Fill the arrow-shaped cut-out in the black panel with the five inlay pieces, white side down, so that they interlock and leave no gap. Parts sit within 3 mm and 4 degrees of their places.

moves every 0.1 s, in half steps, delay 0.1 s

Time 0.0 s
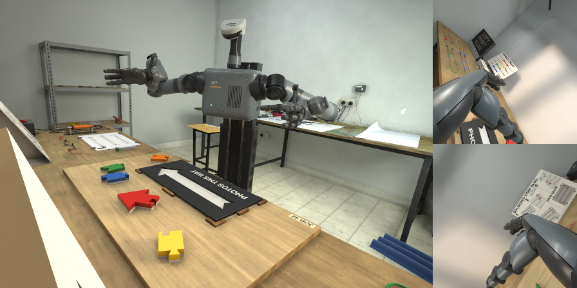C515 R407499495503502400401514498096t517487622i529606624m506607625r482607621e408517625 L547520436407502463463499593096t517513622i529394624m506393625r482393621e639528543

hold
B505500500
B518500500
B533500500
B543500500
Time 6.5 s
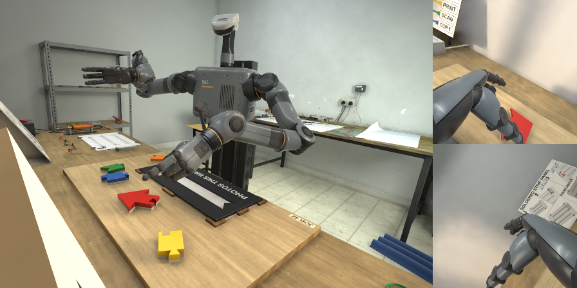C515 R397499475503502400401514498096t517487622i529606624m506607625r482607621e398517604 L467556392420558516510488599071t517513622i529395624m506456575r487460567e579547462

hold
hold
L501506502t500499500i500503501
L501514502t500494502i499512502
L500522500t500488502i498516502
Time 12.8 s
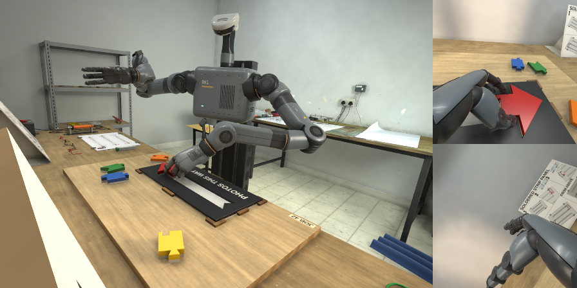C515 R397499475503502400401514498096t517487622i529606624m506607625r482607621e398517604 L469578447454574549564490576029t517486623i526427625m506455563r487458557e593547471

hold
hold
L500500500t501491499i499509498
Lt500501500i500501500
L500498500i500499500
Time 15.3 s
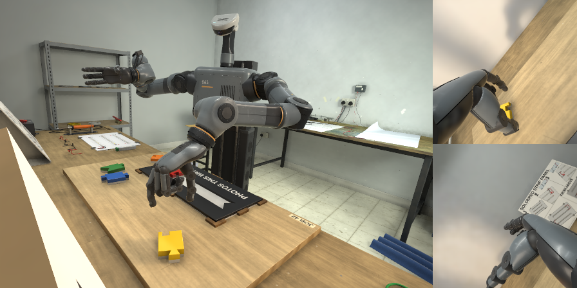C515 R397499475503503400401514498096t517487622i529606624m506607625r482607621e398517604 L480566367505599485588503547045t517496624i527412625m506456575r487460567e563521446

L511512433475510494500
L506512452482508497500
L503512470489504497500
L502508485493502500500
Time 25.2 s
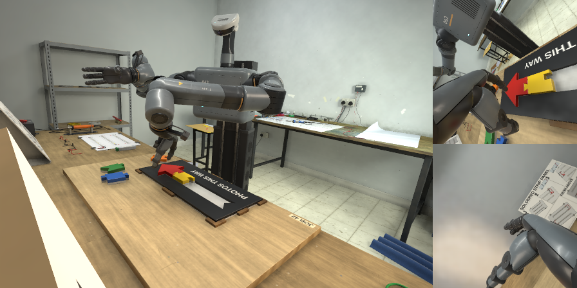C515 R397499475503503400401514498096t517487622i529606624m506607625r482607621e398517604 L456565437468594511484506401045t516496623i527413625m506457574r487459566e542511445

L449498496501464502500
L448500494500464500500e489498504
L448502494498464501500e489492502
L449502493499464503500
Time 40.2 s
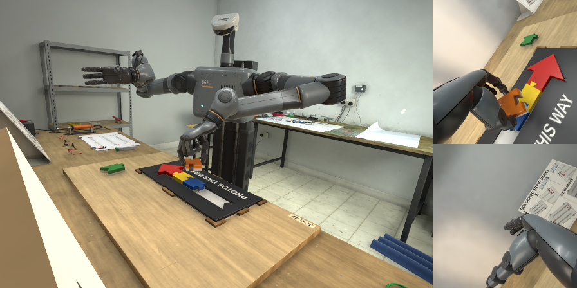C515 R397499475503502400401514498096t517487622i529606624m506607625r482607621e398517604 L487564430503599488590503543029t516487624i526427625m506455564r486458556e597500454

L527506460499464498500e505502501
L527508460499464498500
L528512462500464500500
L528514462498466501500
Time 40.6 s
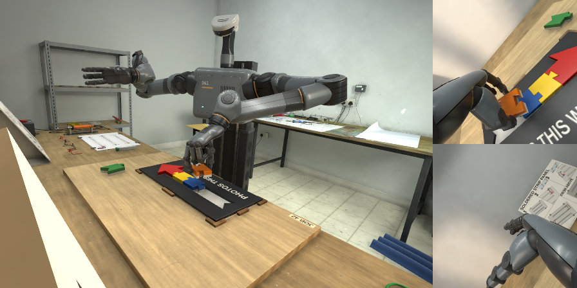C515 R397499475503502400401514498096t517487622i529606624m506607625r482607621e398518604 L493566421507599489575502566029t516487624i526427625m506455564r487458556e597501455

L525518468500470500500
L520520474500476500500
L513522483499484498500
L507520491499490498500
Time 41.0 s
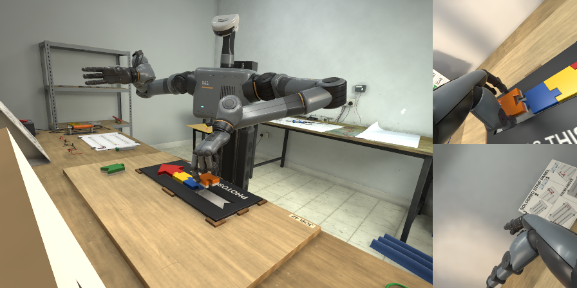C515 R397499475503503400401514498096t517487622i529606624m506607625r482607621e398518604 L497570415509599491562502579029t516487624i526427625m506455564r487458556e597504455

L502510496
hold
hold
hold
L499502503
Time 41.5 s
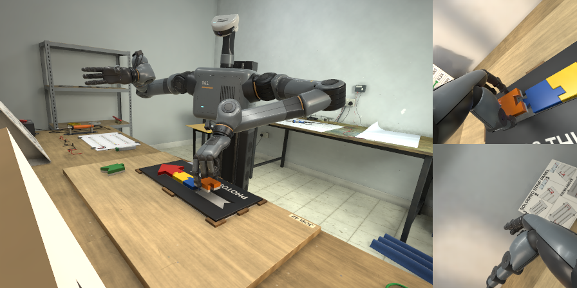C515 R397499475503502400401514498096t517487622i529606624m506607625r482607621e398518604 L498572415509599491560502580029t516487624i526427625m506455564r487458556e597505455

L498504504500502500500
L498506504
L499508503
L500510500
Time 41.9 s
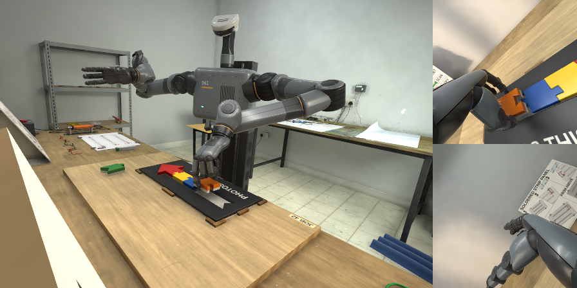C515 R397499475503502400401514498096t517487622i529606624m506607625r482607621e398518604 L497573415509599490561502579029t516487624i526427625m506455564r487458556e597506454

L500510500
L498508501
L499508503
L499508503
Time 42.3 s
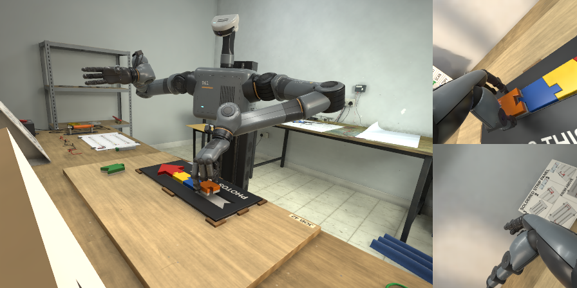C515 R397499475503503400401514498096t517487622i529606624m506607625r482607621e398518604 L497575415509599490561502579029t516487624i526427625m506455564r487458556e596507454

L500510500
L500510500
L500510500t504486498r500499500
L500506500
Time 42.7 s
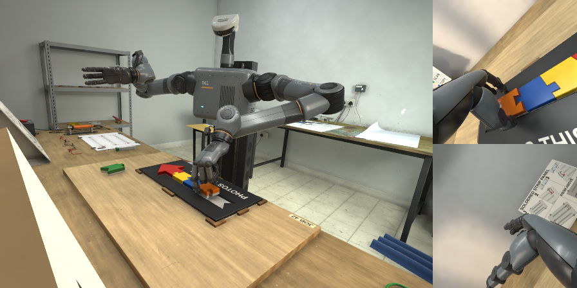C515 R397499475503502400401514498096t517487622i529606624m506607625r482607621e398518604 L497577415509599491561502579029t516487624i526427625m506455564r486458556e596508454

hold
hold
L500500500t501493500i499507499
Lt499500500i500501500
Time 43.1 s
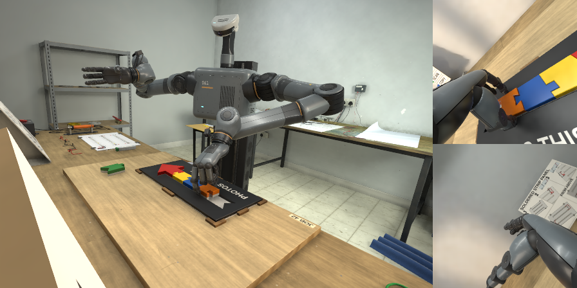C515 R397499475503502400401514498096t517487622i529606624m506607625r482607621e398518604 L497578415509599491561502579030t517487623i526427625m506455564r486457556e596509454

L500498500t500501500i500499500
L500494500t500501500i500498500
L498482501t500502500i500498500
L491468505500504500500t500503500i500498500
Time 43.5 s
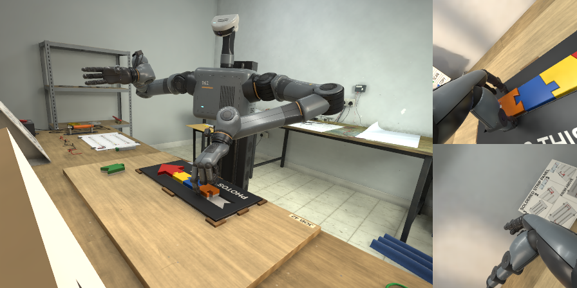C515 R397499475503503400401514498096t517487622i529606624m506607625r482607621e398518604 L497577415509599491561502579033t517489624i526425625m506455564r486457556e596508454

L474456511499514498500t500507500i501490500m500501504r500502504
L455452518496522498500t500507500i501488500m500500506r500503506e477480486
L438458525496528498500t500504500m500500506r500503507e467484480
L430468528496532498500t500501500m500500506r500501506
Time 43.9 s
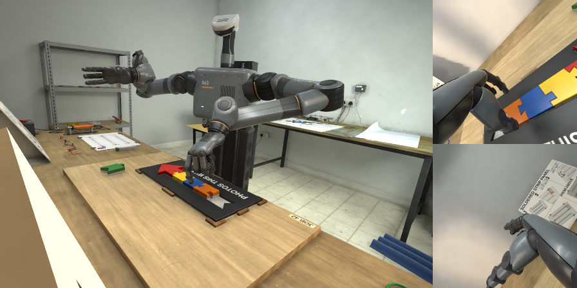C515 R397498475503502400401514498096t517487622i529606624m506607625r482607621e398517604 L490567418508599487570503571044t517496624i527415625m506456568r487459561e592504451

L427478530496534498500m500501505r500500504
L427482530496534498500m500501504
L427488530496534498500r500500502
L427492530495536499500r500500501
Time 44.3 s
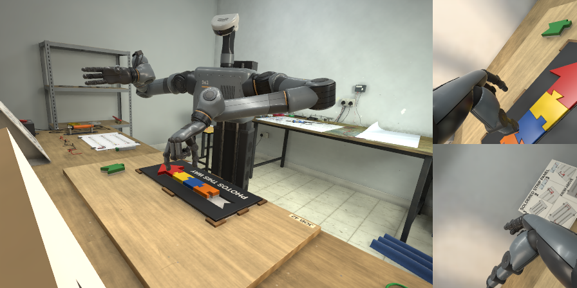C515 R397499475503503400401514498096t517487622i529606624m506607625r482607621e398517604 L474563425507598483586503551045t517496624i527413625m506456574r487460566e581505447

L428494532496536500500e449498484
L430496531496534500500e445496486
L429498529496534500500e449500489
L430502531496534500500e445504491
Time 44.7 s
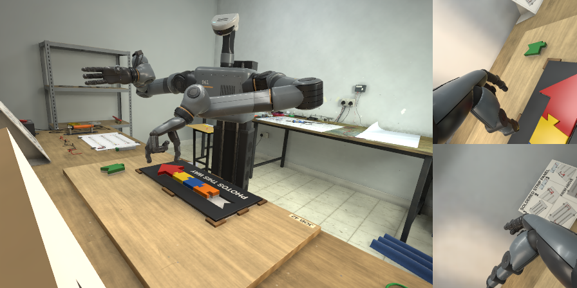C515 R397499475503502400401514498096t517487622i529606624m506607625r482607621e398517604 L458562431502597478597504526045t517496624i527413625m506456574r487460567e569505444

L430502531494534501500e442504493
L429502529495534503500e441498496
L430506531497534502500
L431506530495534503500
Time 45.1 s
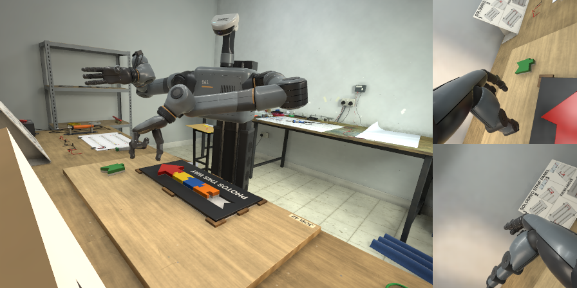C515 R397499475503502400401514498096t517487622i529606624m506607625r482607621e398517604 L442562438495596474600505499045t517496624i527413625m506456574r487460567e556505442

L431508530495534503500
L429508529495536503500
L430512531495536503500
L431514530495534503500
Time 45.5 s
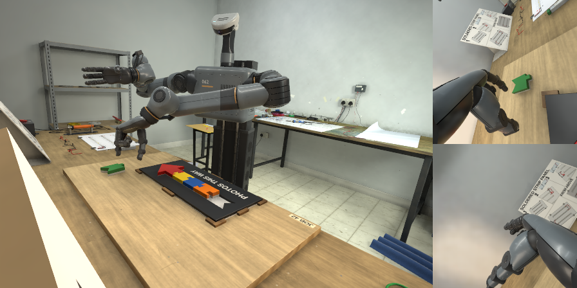C515 R397499475503503400401514498096t517487622i529606624m506607625r482607621e398517604 L426564445487595473596506472045t517496624i527413625m506456574r487460567e542505444

L440514524497530502500
L451514520498524504500
L465514516499518503500
L478514511498512501500
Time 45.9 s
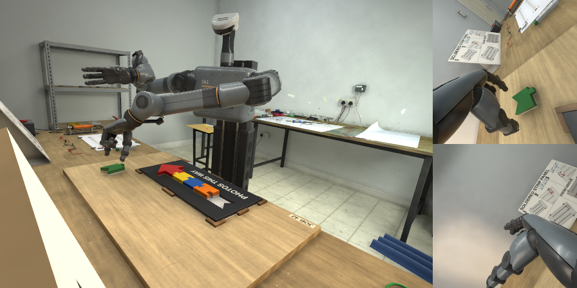C515 R397499475503502400401514498096t517487622i529606624m506607625r482607621e398517604 L413568450479594474588506453045t517496624i527413625m506456574r487460567e530506447

L489508504
hold
L502500499
hold
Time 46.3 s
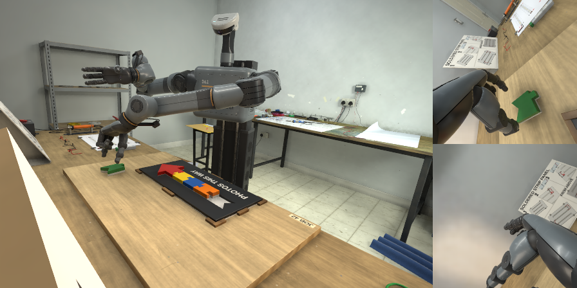C515 R397499475503502400401514498096t517487622i529606624m506607625r482607621e398517604 L411570451478594474586506449045t517496624i527413625m506456574r487460567e529507448

hold
hold
L507500508501500502500t500496500i500504500e507492496
L513502513
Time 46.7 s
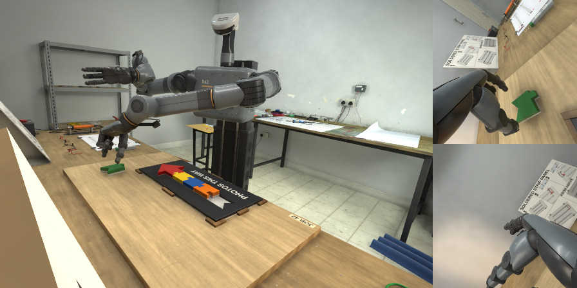C515 R397499475503502400401514498096t517487622i529606624m506607625r482607621e398517604 L411570452478594474586507450044t517495624i527413625m506456574r487460567e529506448

L512520512t500496500i500504500
L506538506t500501500i500500499
L501542502t500497500i500504500
L500532500t500499500i500502500
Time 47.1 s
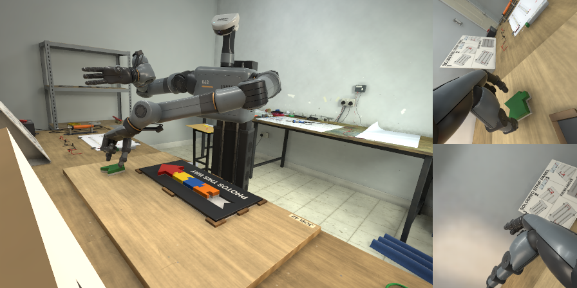C515 R397499475503503400401514498096t517487622i529606624m506607625r482607621e398517604 L413576453478594475586507450039t517493624i527417625m506456574r487460567e530509448

L500520500t500497500i499506500
L500512500t500497500i500505500
Lt500497500i500505500
Lt500497500i500505500
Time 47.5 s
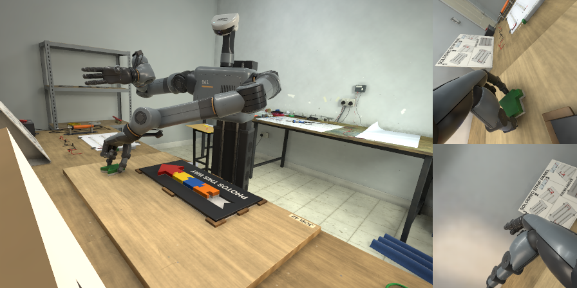C515 R397499475503502400401514498096t517487622i529606624m506607625r482607621e398517604 L413579453477594475586507450033t517489624i526423625m506456574r487460567e530511448

Lt500497500i500505500
Lt500496500i500505500
Lt500498500i500502500
Lt500492500i499507499m500500498r500500498
Lt501487499i499511498m500500497r500500497
Li499512497
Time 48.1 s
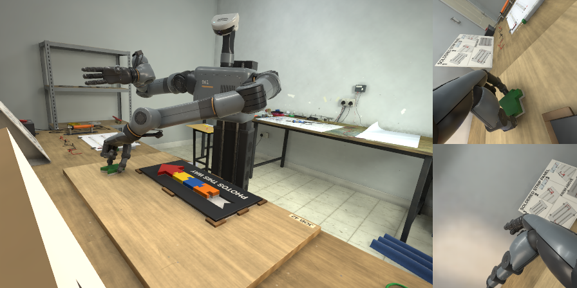C515 R397499475503502400401514498096t517487622i529606624m506607625r482607621e398517604 L413579453477594475586507450030t517487624i526426625m506456574r487460566e530511448

L502498499t502485498i499514497m500500497r500500497
L506488499500498500500i499514497m500500497r500500497
L511476496500494500500m500500497
L528468485500488500500i499514497m500500497r500500497
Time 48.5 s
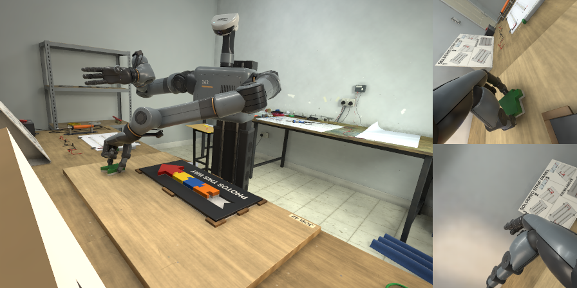C515 R397499475503502400401514498096t517487622i529606624m506607625r482607621e398517604 L414578453478594474587507451028t516486624i526427625m506456570r487460562e532510447

L547466477500480500500
L565470468500472500500m500500497r500499497
L575474462500466500500
L578478460500466500500m500500497r500499498
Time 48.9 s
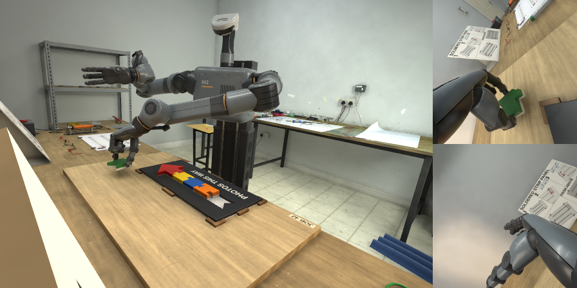C515 R397499475503502400401514498096t517487622i529606624m506607625r482607621e398517604 L425571447482594471594507466028t516486624i526427625m506456566r487459559e546510444

L578482460500466500500
L577486461502464499500
L578490460501464497500m500499499r500499499e564498501
L578492460499466498500e563494504
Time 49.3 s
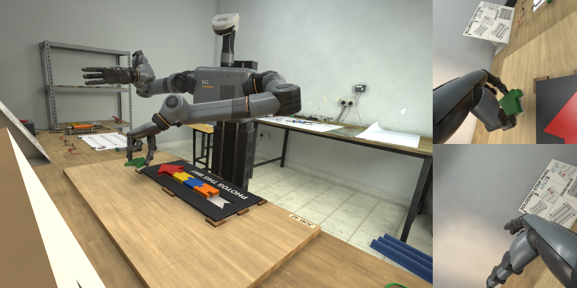C515 R397499475503502400401514498096t517487622i529606624m506607625r482607621e398517604 L443567438491594468600507493028t516486624i526427625m506456564r487459557e562511443

L578494460500466500500e561498508
L578494460500464500500e560496511
L580496459499464498500
L578498460499464498500
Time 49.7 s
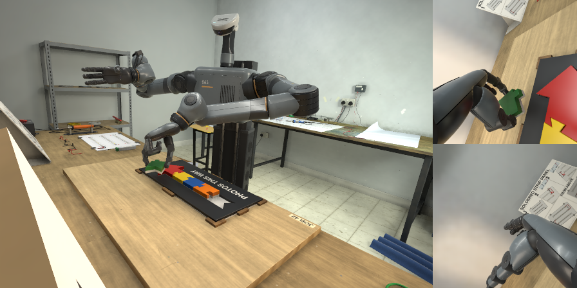C515 R397499475503502400401514498096t517487622i529606624m506607625r482607621e398517604 L461565428500594466598507520029t516486624i526427625m506455563r487458557e576510446

L578498460502464499500
L578498460502466499500
L580502459500466500500
L578504460499464498500e544486518
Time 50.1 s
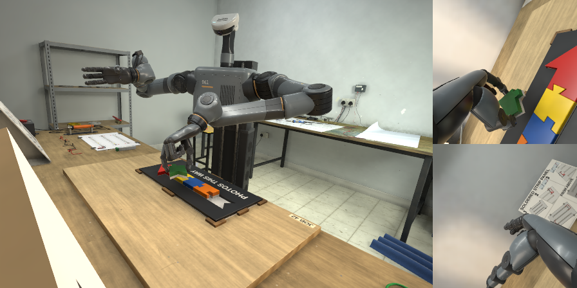C515 R397499475503502400401514498096t517487622i529606624m506607625r482607621e398517604 L478565419509594468589507545029t516486624i526427625m506455563r487458557e588509450

L578506460499464498500
L577506458500466500500
L578510460500466500500
L568514466499470498500
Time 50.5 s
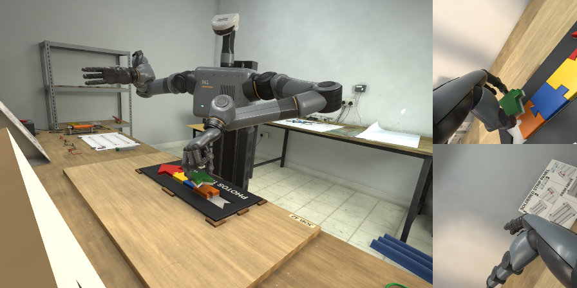C515 R397499475503502400401514498096t517487622i529606624m506607625r482607621e398517604 L496567410517595472573507568029t516486624i526427625m506455563r487458557e596506454

L555516471499476498500
L535518481500484500500
L518518491500490500500
L508510498
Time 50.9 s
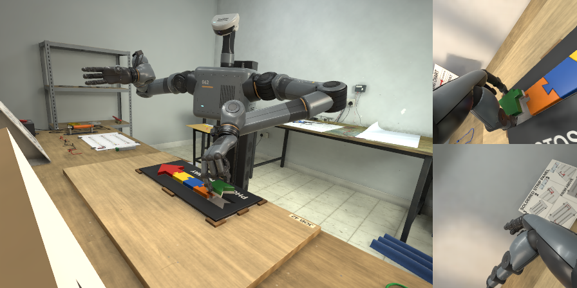C515 R397499475503502400401514498096t517487622i529606624m506607625r482607621e398517604 L507571405521594475562507578029t516486624i526427625m506455563r487458557e599507456

L502502499
hold
hold
L500500500
L499504503499500498500
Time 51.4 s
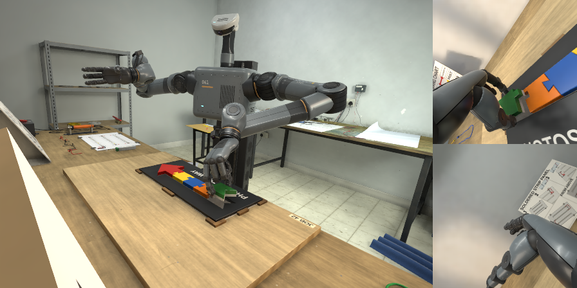C515 R397499475503502400401514498096t517487622i529606624m506607625r482607621e398517604 L507572404522594475561507579029t516486624i526427625m506455563r487458557e599507456

L499508503t504486498r500499500
L501508502
L500508500
L500510500
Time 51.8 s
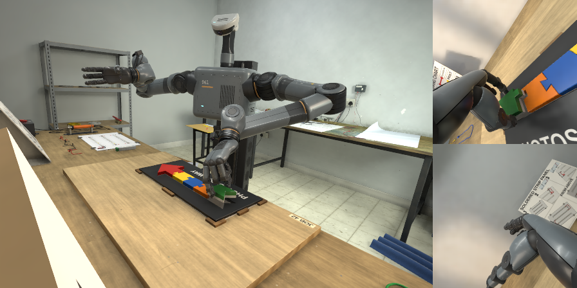C515 R397499475503502400401514498096t517487622i529606624m506607625r482607621e398517604 L507573405523594475561507579029t518487623i526427625m506455563r486457556e598508456

L498510501
L497508502e499498498
L498508501t501485499
L501508502
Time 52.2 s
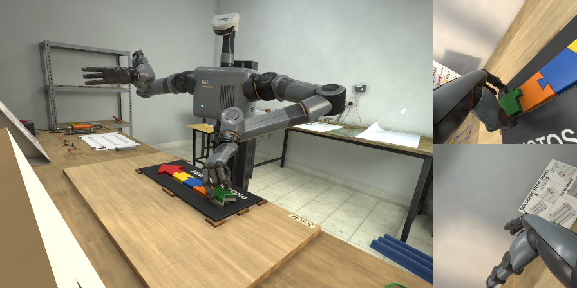C515 R397499475503503400401514498096t517487622i529606624m506607625r482607621e398517604 L507575405522594475561507579029t518487623i526427625m506455563r486457557e598509456

L499510503
L498510501
L500508500
hold
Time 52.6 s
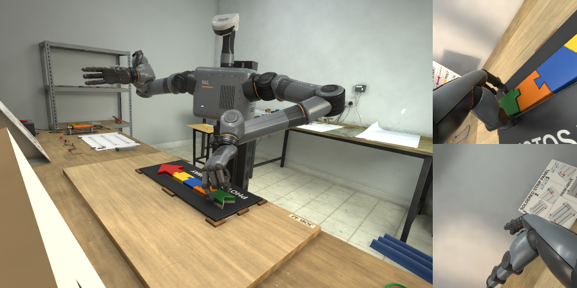C515 R397499475503502400401514498096t517487622i529606624m506607625r482607621e398517604 L507578405522594475561507579029t517486624i526427625m506455563r486457557e598510456

hold
L502502499t501493500i499507499
Lt500501500i500501500
L502500499i500499500
L502496499t500502500i500499500
L504482500501498502500t500502500i500498500
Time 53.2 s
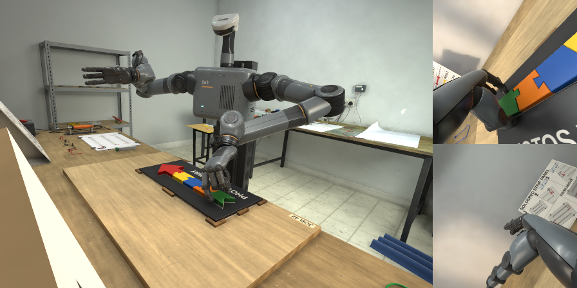C515 R397499475503502400401514498096t517487622i529606624m506607625r482607621e398517604 L507577405523594475561506579032t516488624i526425625m506455563r486457557e598510456

L511468498505498504500t500503500i500498500
L528456492511496510500t501507500i501490500m500501504r500502504
L547450488515492517500t501508500i501488500m500501507r500503506
L559452485519488519500t501505500i501491500m500501509r500502507
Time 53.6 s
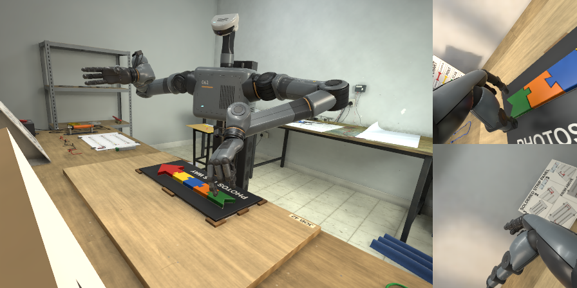C515 R397499475503502400401514498096t517487622i529606624m506607625r482607621e398517604 L513569404516597482557505582041t517494624i527416625m506456567r487459560e604502460

L567458483522488522500m500500506r500501506
L569460482522488524500m500500504r500500504
L567464483520486525500t500499500m500500502
L567468483520486525500m500500502r500500501
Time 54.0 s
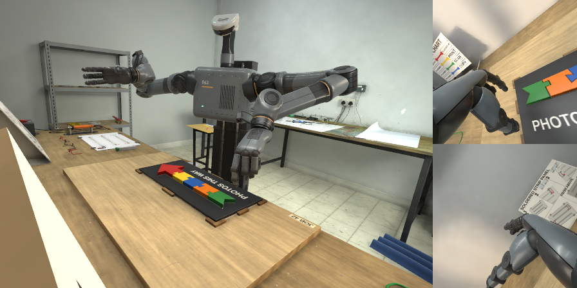C515 R397499475503502400401514498096t517487622i529606624m506607625r482607621e398517604 L527560400500600499549501587045t517496624i527413625m506457574r487460566e613490471

L569470482520488525500r500500501
L569472482518488526500
L567474483518488526500
L560478487516488523500
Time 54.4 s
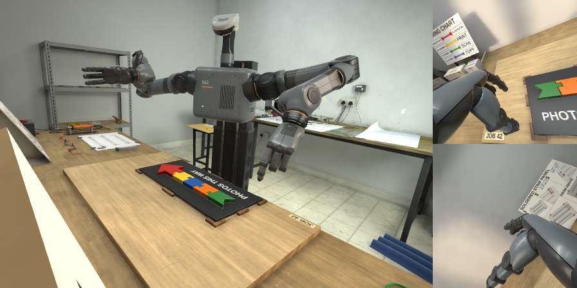C515 R397499475503502400401514498096t517487622i529606624m506607625r482607621e398517604 L542554397480597513540497591044t517495624i527413625m506457575r487460567e617481480

L548482490512490521500
L535488493509492515500
L523494496507496508500
L511498498505498504500
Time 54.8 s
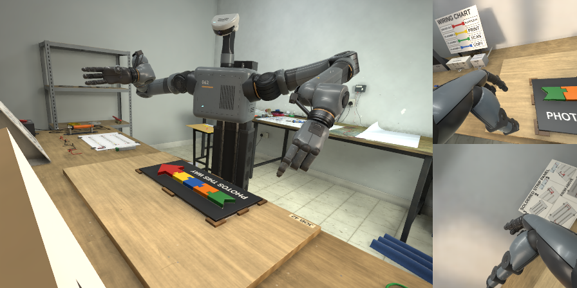C515 R397499475503502400401514498096t517487622i529606624m506607625r482607621e398517604 L549551395468593518536495593044t517495624i527413625m506457575r487460567e618478483

hold
hold
hold
hold
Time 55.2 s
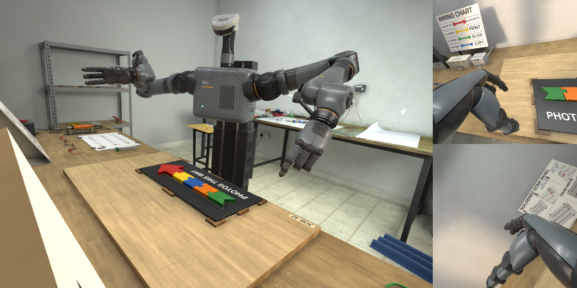C515 R397499475503502400401514498096t517487622i529606624m506607625r482607621e398517604 L550551395467593518535494593044t517495624i527413625m506457575r487460567e618478484

hold
hold
hold
hold
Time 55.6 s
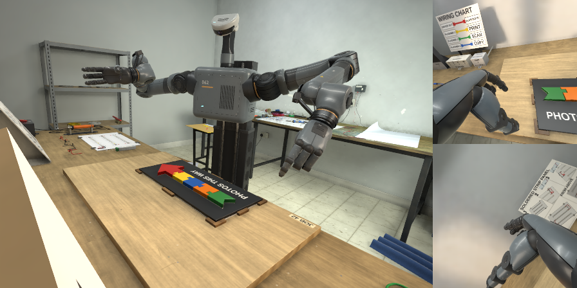C515 R397499475503502400401514498096t517487622i529606624m506607625r482607621e398517604 L550551395467593518535494593044t517495624i527413625m506457575r487460567e618478483

hold
hold
hold
hold
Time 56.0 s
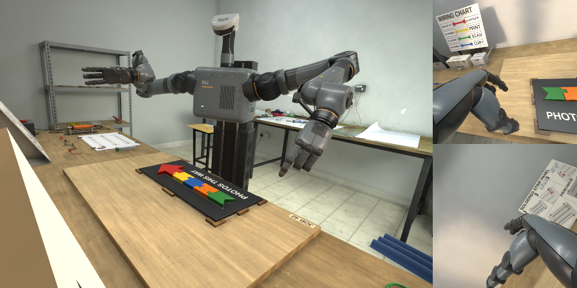C515 R397499475503502400401514498096t517487622i529606624m506607625r482607621e398517604 L550551395467593518535494593044t517495624i527413625m506457575r487460567e618478483

done
